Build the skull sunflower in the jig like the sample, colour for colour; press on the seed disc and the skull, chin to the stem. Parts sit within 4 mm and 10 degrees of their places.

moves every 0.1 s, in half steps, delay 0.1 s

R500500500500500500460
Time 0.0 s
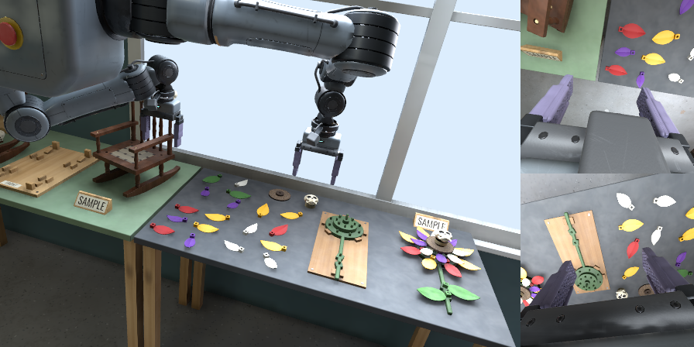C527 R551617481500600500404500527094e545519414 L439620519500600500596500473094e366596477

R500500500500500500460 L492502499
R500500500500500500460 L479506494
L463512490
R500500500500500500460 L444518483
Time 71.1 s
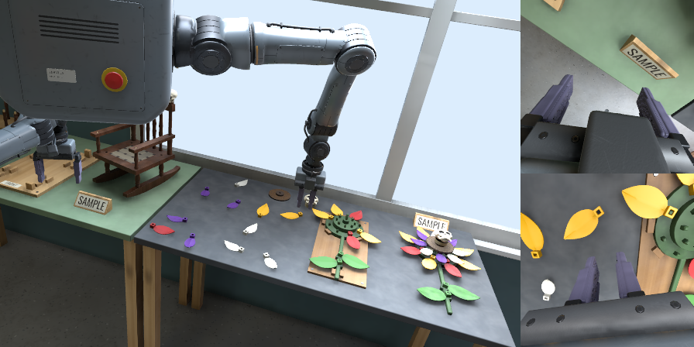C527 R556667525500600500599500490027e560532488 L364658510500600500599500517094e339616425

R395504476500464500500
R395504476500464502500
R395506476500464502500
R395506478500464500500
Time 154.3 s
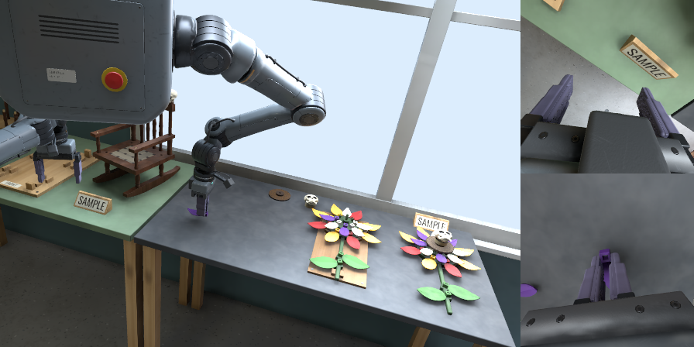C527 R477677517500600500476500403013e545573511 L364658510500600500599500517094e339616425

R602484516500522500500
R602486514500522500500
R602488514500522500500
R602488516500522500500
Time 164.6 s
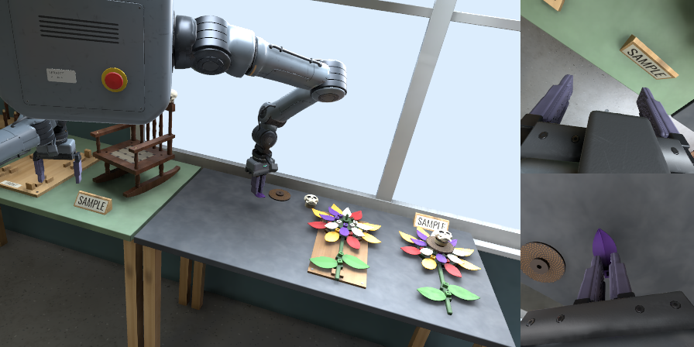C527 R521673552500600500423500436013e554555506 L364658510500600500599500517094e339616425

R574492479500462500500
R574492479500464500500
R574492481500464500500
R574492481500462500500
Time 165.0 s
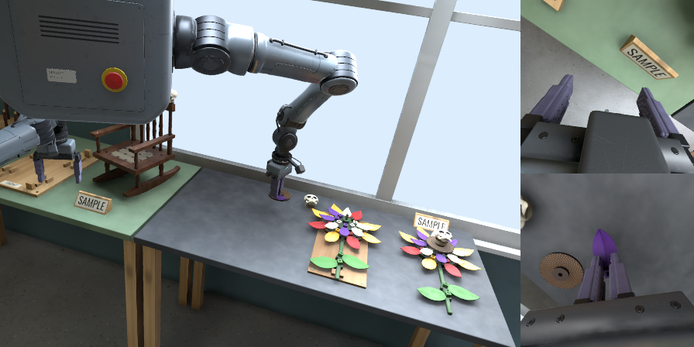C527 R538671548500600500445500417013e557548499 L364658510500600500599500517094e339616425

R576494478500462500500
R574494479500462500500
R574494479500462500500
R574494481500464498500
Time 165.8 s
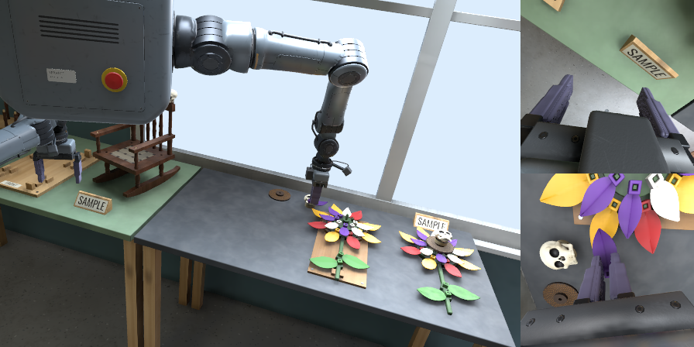C527 R571669538500600500500500400013e559540493 L364658510500600500599500517094e339616425

R574500481500464500500
R574500481502462500500
R574502479500462500500
R574504479500464498500
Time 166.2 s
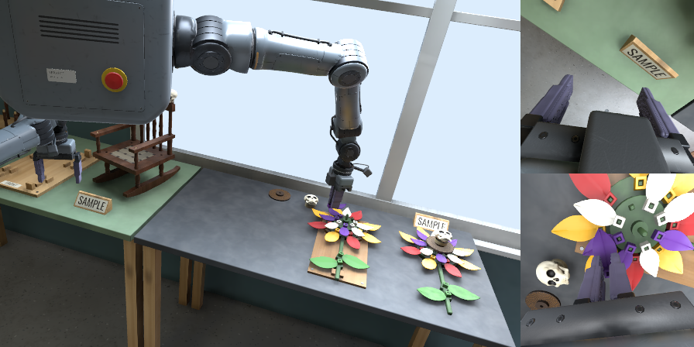C527 R588668534500600500528500404013e559541493 L364658510500600500599500517094e339616425

R568508481500472498500
R559512484500482500500
R539516488500492500500
R523516494
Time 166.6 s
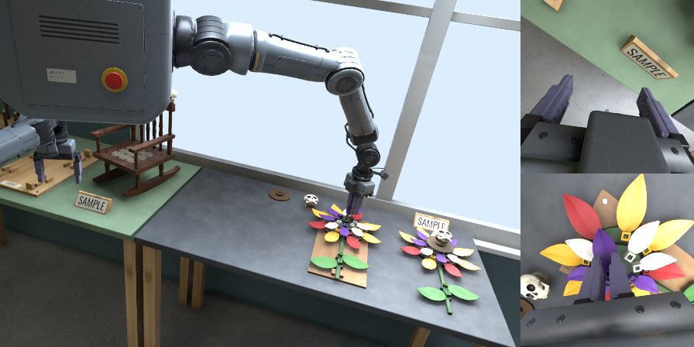C527 R603670530500600500548500412013e558547496 L364658510500600500599500517094e339616425

R510510499
hold
hold
hold
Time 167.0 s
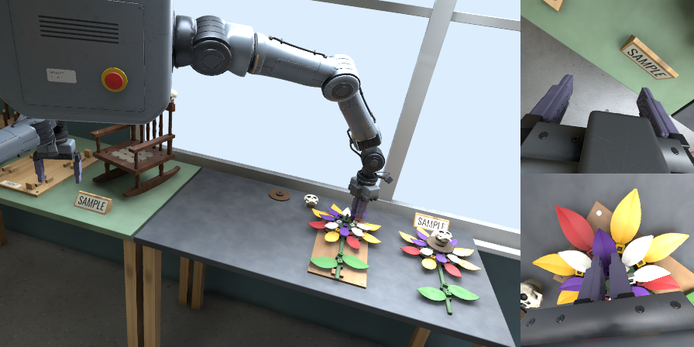C527 R606672529500600500549500413013e557551497 L364658510500600500599500517094e339616425

R502502502
R502504502
R500506502
R500508500
R500510500
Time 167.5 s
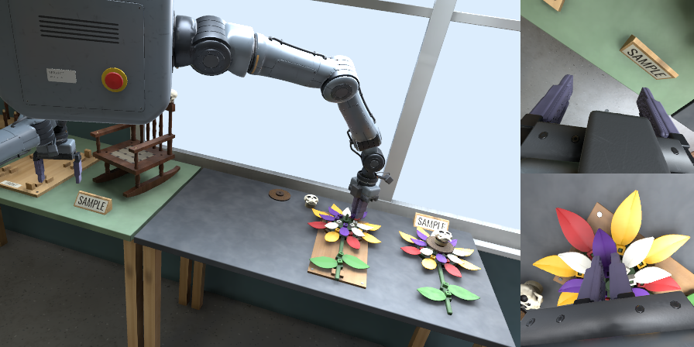C527 R606673529500600500548500413013e557552497 L364658510500600500599500517094e339616425

R500510500
R500510500
R500510500
hold
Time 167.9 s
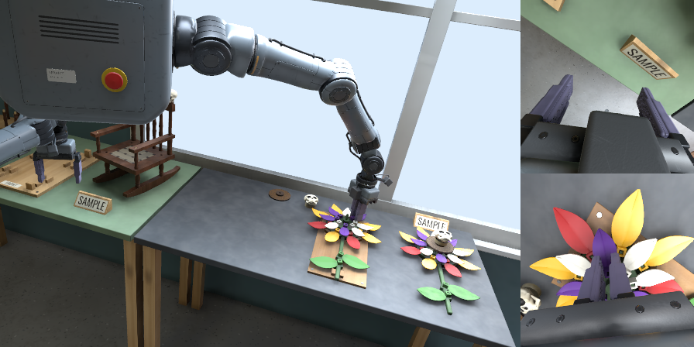C527 R606675529500600500548500413013e556554498 L364658510500600500599500517094e339616425

hold
R500500500
hold
R500500500500500500510
R500500500500500500506
hold
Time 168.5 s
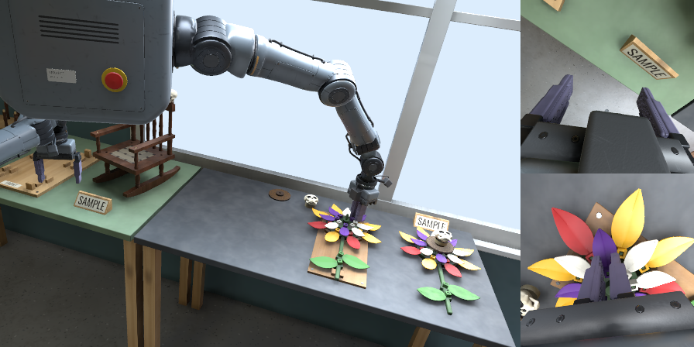C527 R606676529500600500548500413013e556555498 L364658510500600500599500517094e339616425

hold
R500498500
R498488500
R494476505500498500500
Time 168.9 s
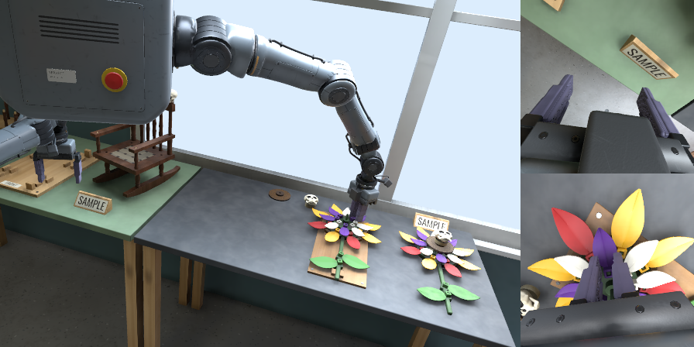C527 R606676529500600500548500413019e556555498 L364658510500600500599500517094e339616425

R479472516500496500500
R457474530500492500527
R436480545500486502500
R425486552500480502500
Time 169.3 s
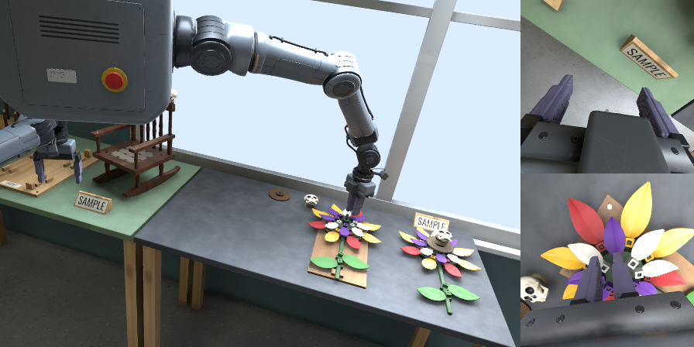C527 R601670533500600500551500414019e558548496 L364658510500600500599500517094e339616425

R421492554500480500500
R421496556500480500500
R421498556500480500500
R421502556500480500500
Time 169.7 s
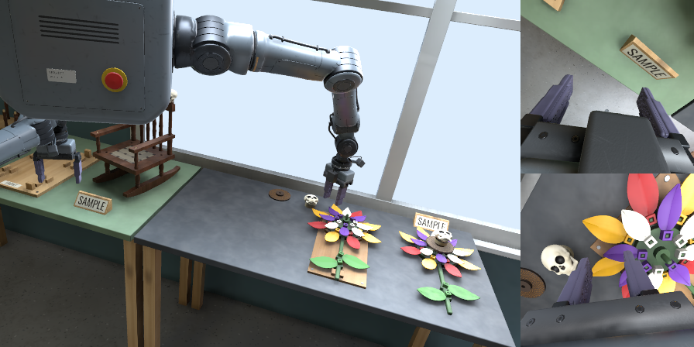C527 R584668545500600500564500423046e558546497 L364658510500600500599500517094e339616425

R421504556500480500500
R421506556500480500500
R421512554500482502500
R423516554500482502500
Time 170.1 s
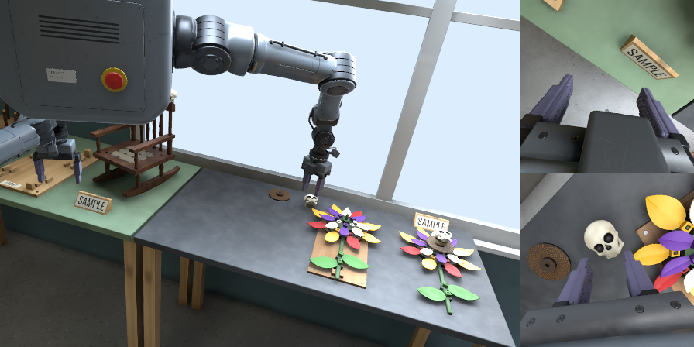C527 R567669557500600500575500434046e556550502 L364658510500600500599500517094e339616425

R423520554498480500500
R427526551500482500500
R440534542500488500500
R455536531500492500500
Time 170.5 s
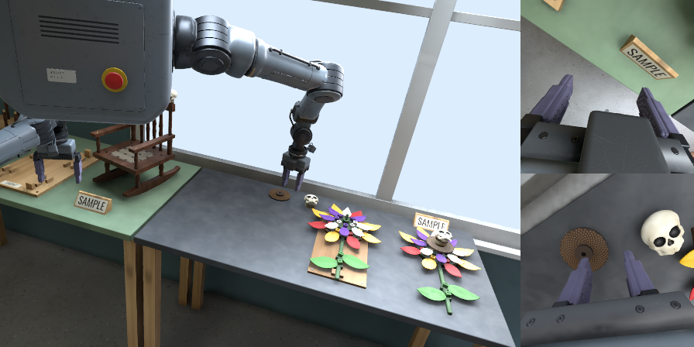C527 R550673569500600500584500445046e551559510 L364658511500600500599500517094e339616425

R476532516
R491524507
R498514502
R500504500
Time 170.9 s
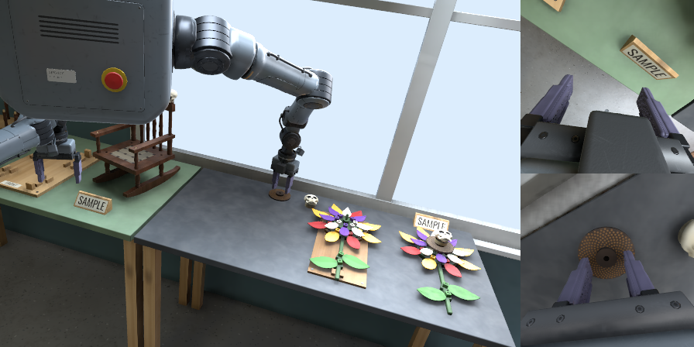C527 R543680574500600500586500448046e546565515 L364658510500600500599500517094e339616425

hold
hold
R500508500
R500516500
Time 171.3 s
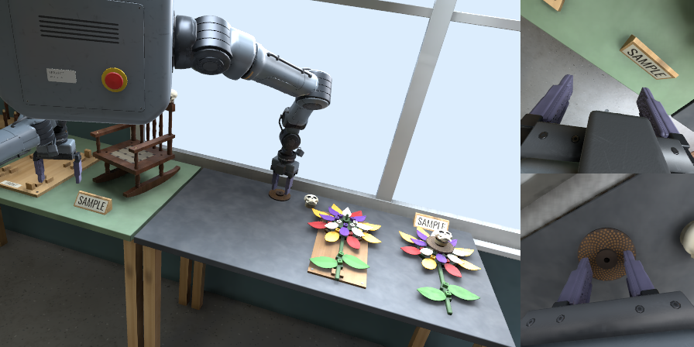C527 R543681574500600500586500448046e546565516 L364658510500600500599500517094e339616425

R500516500
R500512500
R500508500
hold
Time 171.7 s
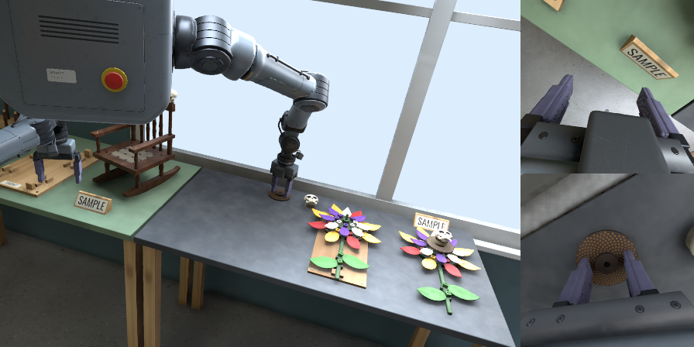C527 R543684574500600500586500448046e545567516 L364658510500600500599500517094e339616425

hold
R500498502500500500460
R500498502500500500460
R500500500500500500460
hold
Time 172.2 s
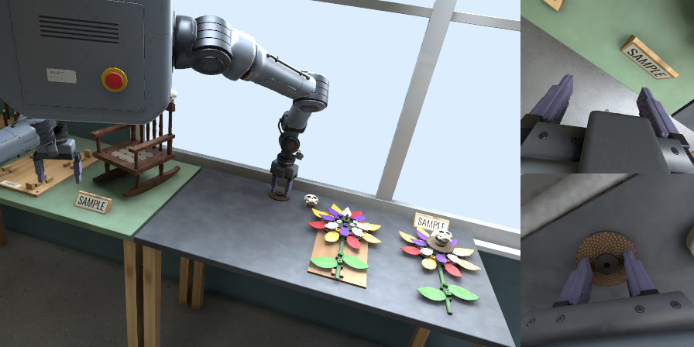C527 R543684574500600500586500448046e545568517 L364658510500600500599500517094e339616425

R500500500500500500463
hold
R500498500
R500486500
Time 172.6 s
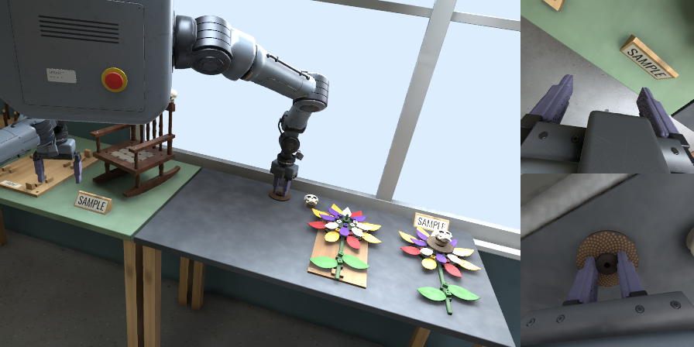C527 R543684574500600500586500448030e545568517 L364658510500600500599500517094e339616425

R504470498
R517454486
R531444471
R552444453
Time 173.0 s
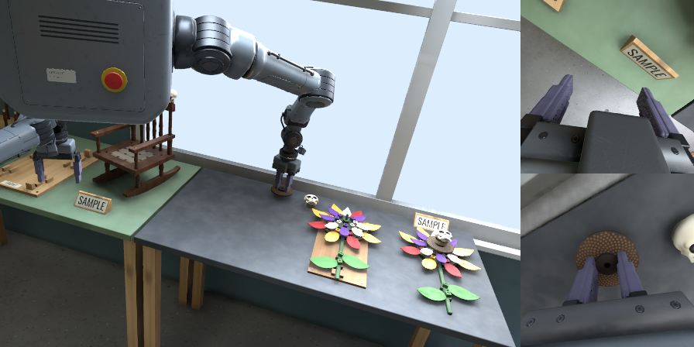C527 R545676572500600500586500448030e548563514 L364658511500600500599500517094e339616425

R564450439
R572460433
R576470430
R577476428
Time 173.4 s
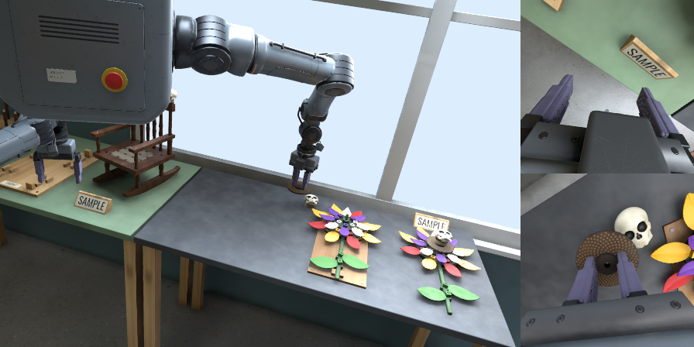C527 R560666558500600500586500448030e556551503 L364658510500600500599500517094e339616425

R577482428
R577488428
R579492428
R579496428
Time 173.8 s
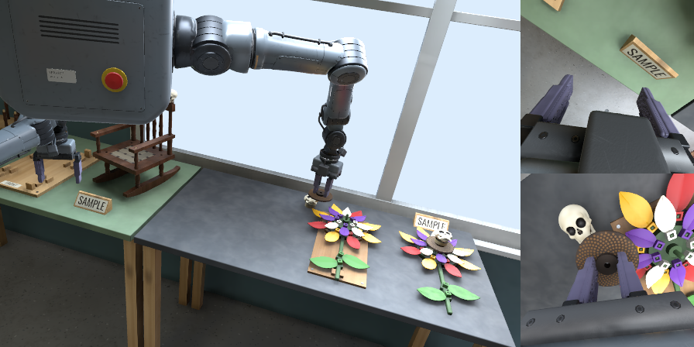C527 R577663542500600500586500448030e559540494 L364658510500600500599500517094e339616425

R577500428
R566508437
R553512451
R533516469
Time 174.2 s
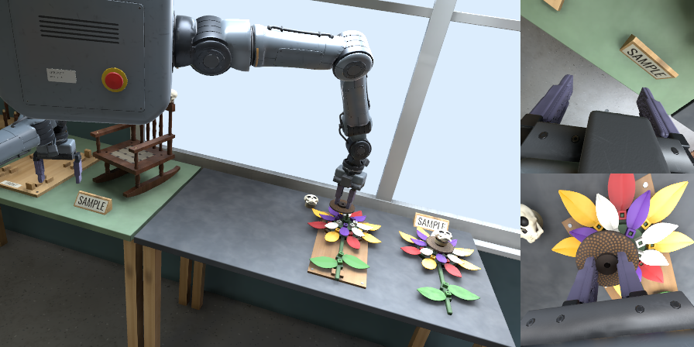C527 R593663527499600500586501448030e560536490 L364658510500600500599500517094e339616425

R518516482
R507510493
R502502498
hold
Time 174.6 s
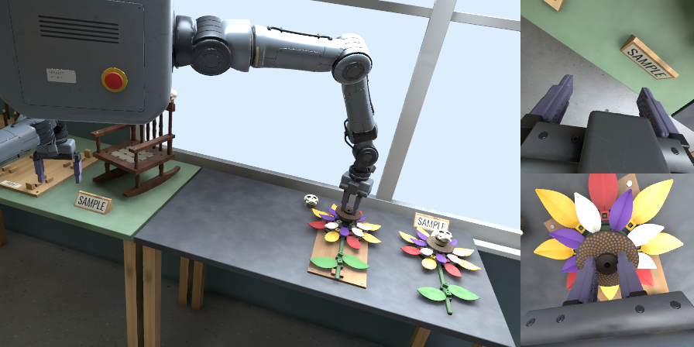C527 R597666524500600500586500448030e559538491 L364658510500600500599500517094e339616425

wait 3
R500500502
R500504504
R500514504
R498524502
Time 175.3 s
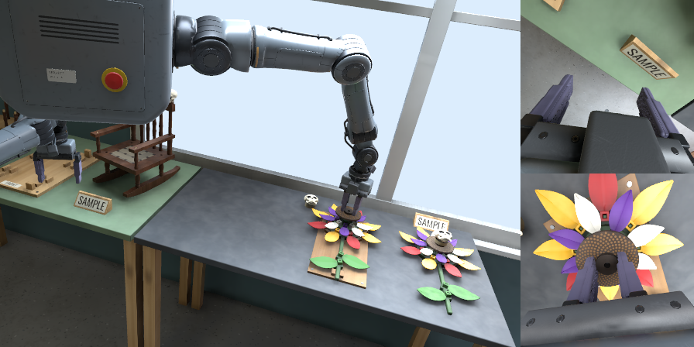C527 R597667524500600500586500448030e559538491 L364658510500600500599500517094e339616425

R500526500
R500522498
R500520500
R500518500
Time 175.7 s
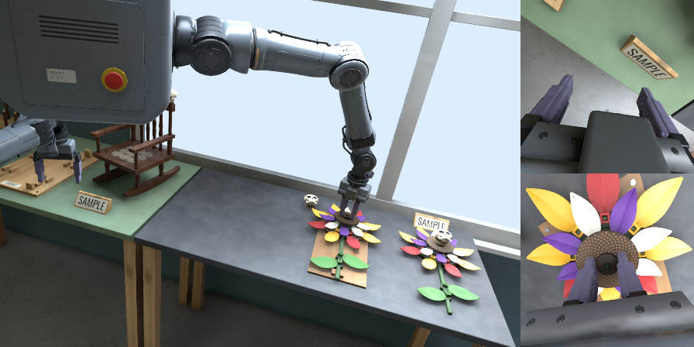C527 R597672524500600500586500448030e559542493 L364658510500600500599500517094e339616425

R500518500
R500524500
R500530498
R500532498
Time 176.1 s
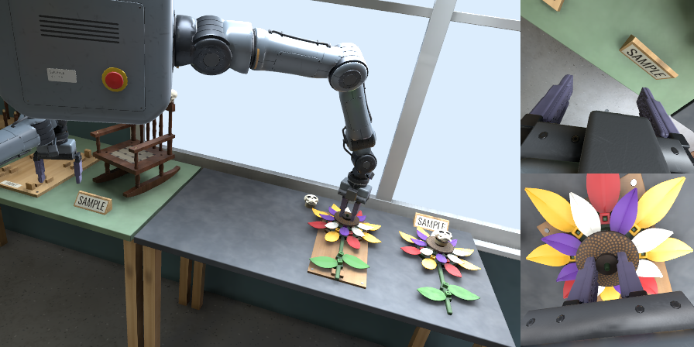C527 R597672524498600500586501449030e559543493 L364658511500600500599500517094e339616425

R498532498
R500528498
R500520498
R500508498
R500500498
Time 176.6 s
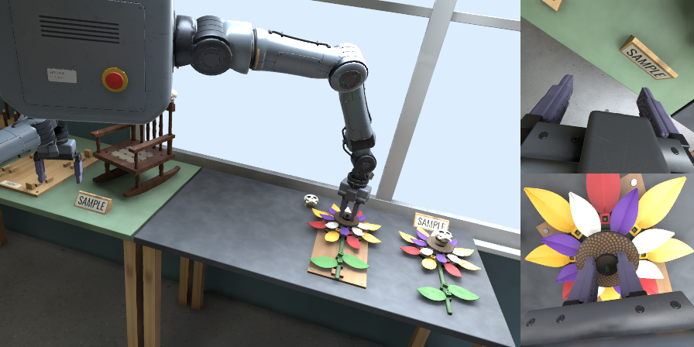C527 R597673524499600500586501449030e559544493 L364658511500600500599500517094e339616425

R500492500
R500492500
hold
R500496500
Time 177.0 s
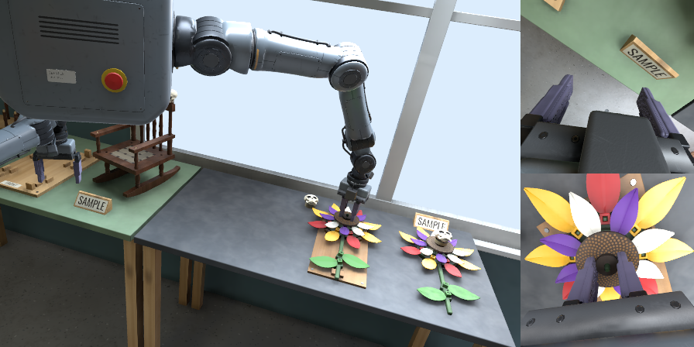C527 R597672524500600500586500448030e559543493 L364658510500600500599500517094e339616425

hold
hold
R502500500
R502504500500500500510
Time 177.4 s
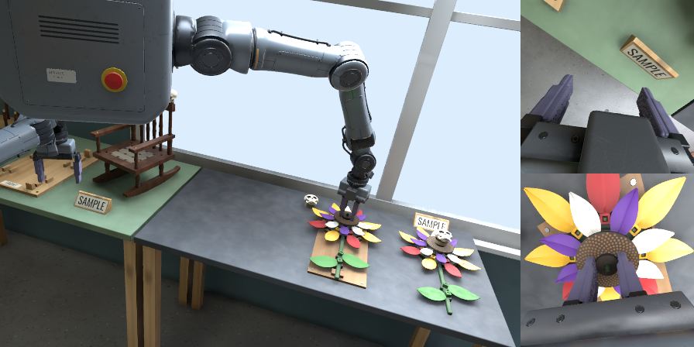C527 R597672524500600500586500448030e559542493 L364658510500600500599500517094e339616425

R500504500
hold
hold
hold
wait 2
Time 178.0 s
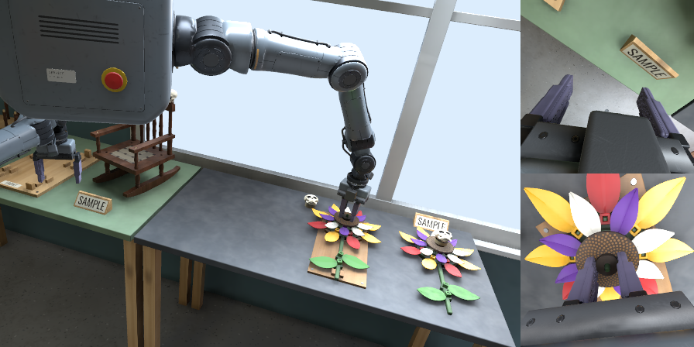C527 R597673524500600500586500448030e559543493 L364658510500600500599500517094e339616425

hold
hold
hold
R500498500
R500488500
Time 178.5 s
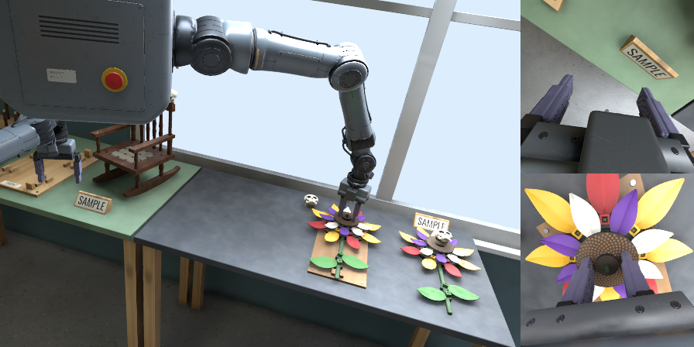C527 R597672524500600500586500448040e559543493 L364658510500600500599500517094e339616425

R496476504500498500532
R486468521500494500500
R474468541500488500500
R460476560500480500500
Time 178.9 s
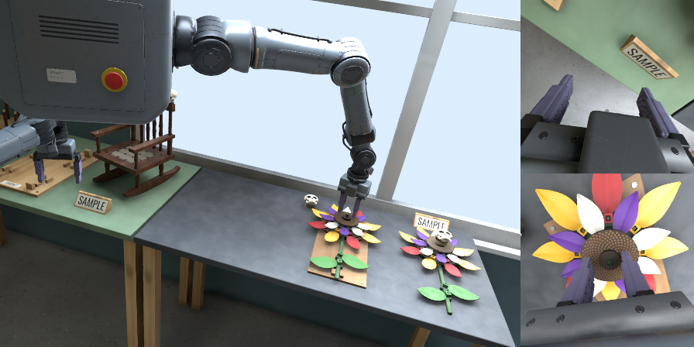C527 R595668526500600500587500450040e559539492 L364658510500600500599500517094e339616425

R449486573500474500500
R445498578498472500500
R445506578498470500500
R447514578500472500500
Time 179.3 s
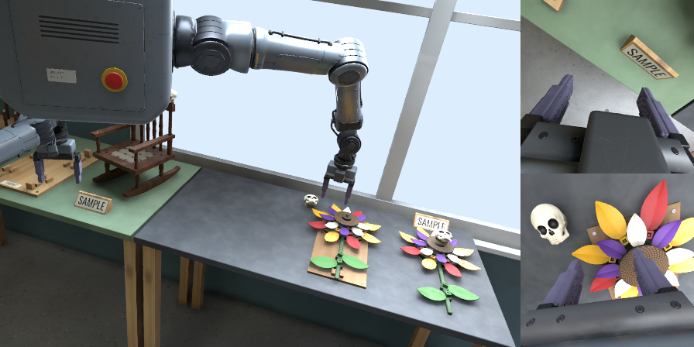C527 R585664541500600500594500467072e559541494 L364658510500600500599500517094e339616425

R451520575500474500500
R458528562500478500500e480540544
R467532548500484500500e480534540
R481526530
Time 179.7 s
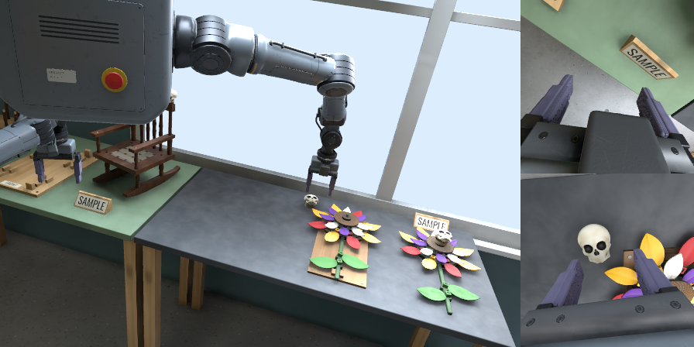C527 R574669557500600500599500486072e555551503 L364658511500600500599500517094e339616425

R493524509
R500512502
R500504500
hold
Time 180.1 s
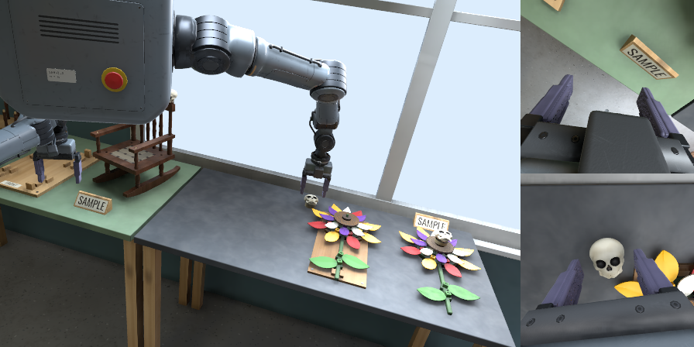C527 R572673561500600500599500490072e553556507 L364658510500600500599500517094e339616425

hold
R500516500500498500500
R500532500
R498538500
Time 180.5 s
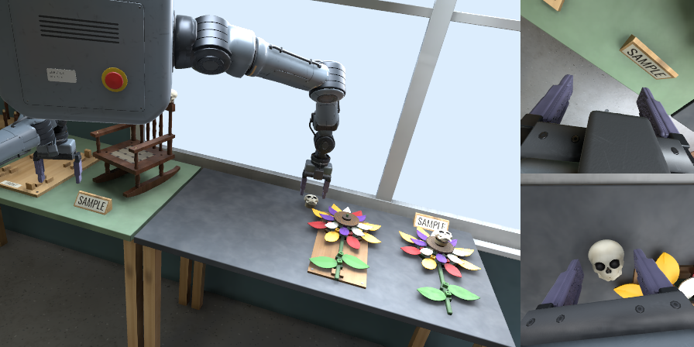C527 R572676561500600500600500490072e552557508 L364658510500600500599500517094e339616425

R500534500
R500524500
R500514500
R500506500
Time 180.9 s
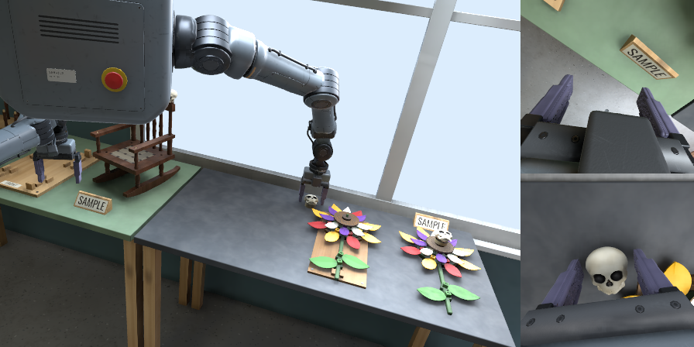C527 R572682561500600500600500491072e550562510 L364658510500600500599500517094e339616425

hold
R502500500500500500468
hold
hold
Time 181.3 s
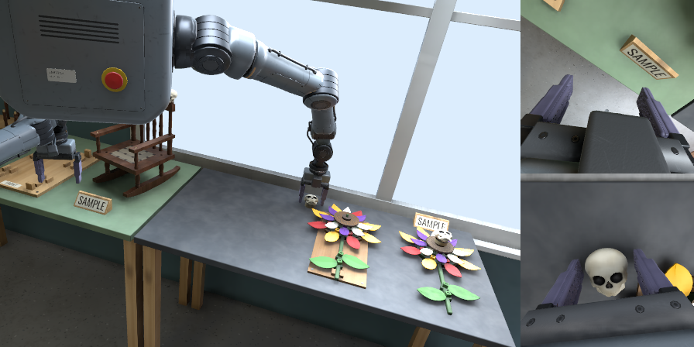C527 R572683561500600500600500491072e550563510 L364658510500600500599500517094e339616425

hold
hold
hold
R500498500
R500486500
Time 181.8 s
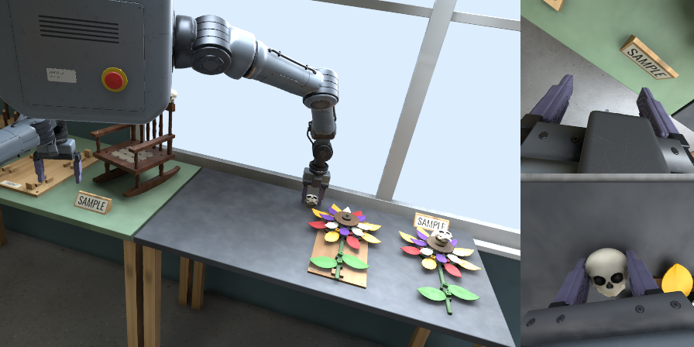C527 R572683561500600500600500491052e550563510 L364658510500600500599500517094e339616425

R504472496
R513458485500502500500
R521446470500504500500
R535442450500506502500
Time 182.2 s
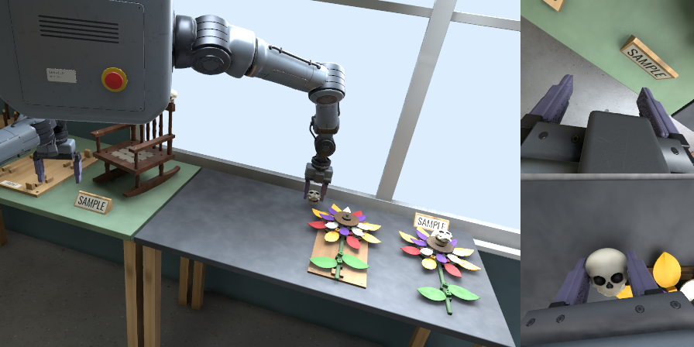C527 R573676559500600500599500490052e552558507 L364658511500600500599500517094e339616425

R546446435500510502500
R549454429500512500500
R551464425500512500500
R555474422500512500500
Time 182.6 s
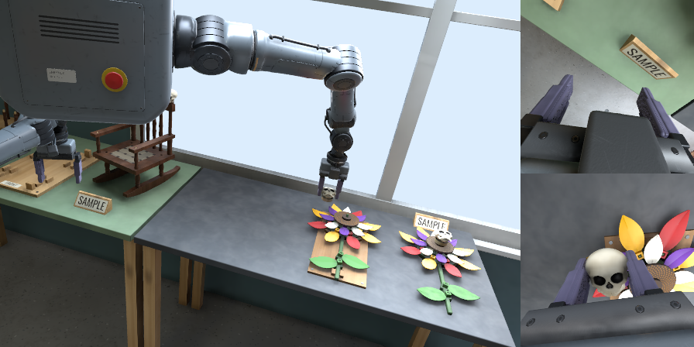C527 R583664544500600500598500482052e558544497 L364658510500600500599500517094e339616425

R557480422500512500500
R549494431500510500500
R539508444500508500500
R523516466
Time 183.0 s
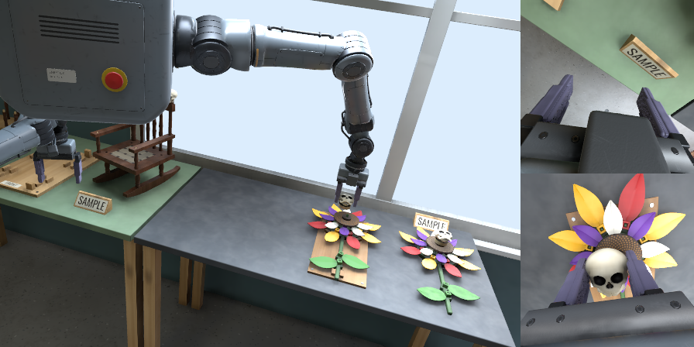C527 R595662528500600500596500474052e560536490 L364658510500600500599500517094e339616425

R511518485
R504512496
hold
hold
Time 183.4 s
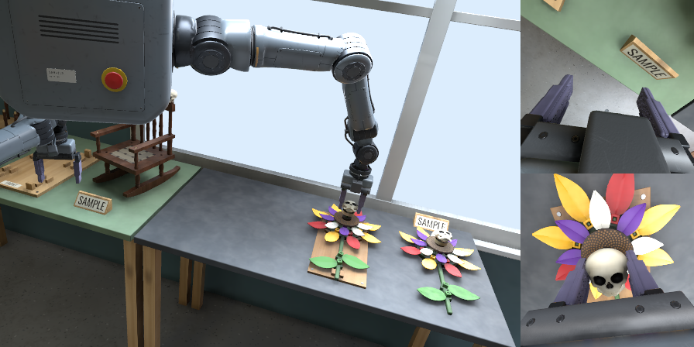C527 R597665525500600500596500473052e560537490 L364658510500600500599500517094e339616425

R500500500
hold
R500504500
R500506502
R498508502
R498510500
